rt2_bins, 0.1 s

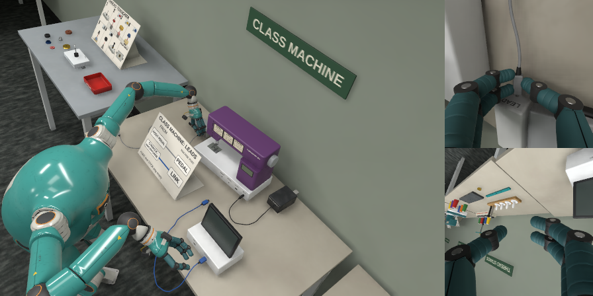R 571 -236 294, 81 0 -58, -17 96 -24, 31, tips 0 -25 145, 12 23 147, -12 23 147. L 417 654 36, 37 -32 -87, -69 53 -49, 7, tips 0 11 144, 12 -13 145, -12 -13 146. Base. Camera 661 -821 1418, -5 71 -70, 97 20 13

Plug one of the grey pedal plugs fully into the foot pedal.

0 128 128 128 128 128 128 193 128 128 128 128 128 128 128 128 128 127 129 128 118 115 128 255 128 130 129 128 126 129 128 127 129 128 128 128
